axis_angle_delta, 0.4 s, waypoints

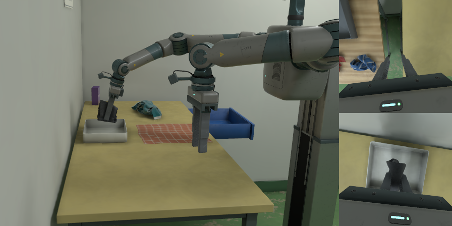R 829 -345 228, 27 -4 -96, -1 -100 4, 22. L 563 484 358, 0 0 -100, 10 -100 0, 44. Base. Camera 827 1478 708, -17 -96 -24, -99 16 4

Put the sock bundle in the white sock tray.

right position: -0.1 -0.5 -3.7; rotation: -0.29 0.04 -0.95 0.1; gripper: 1.7
left position: 0.0 0.0 0.0; rotation: 0.00 -0.99 0.13 0.6
base: 0.0 0.0 0.0
